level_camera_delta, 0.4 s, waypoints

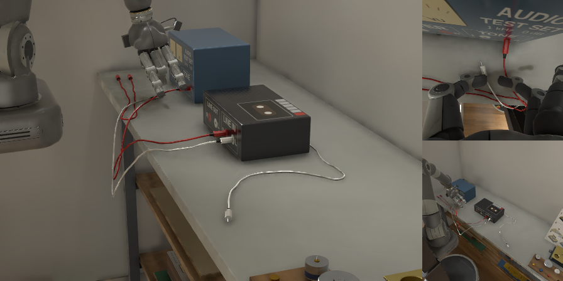R -147 520 1830, 19 98 3, 37 -5 -93, 20, tips 0 -23 158, 30 125 157, 0 20 160, -30 124 157. Base. Camera 571, 0 35 94, 100 1 0

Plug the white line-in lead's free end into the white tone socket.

R490500508500499500501t500500500i500500500m500501500r500500501 B500500500
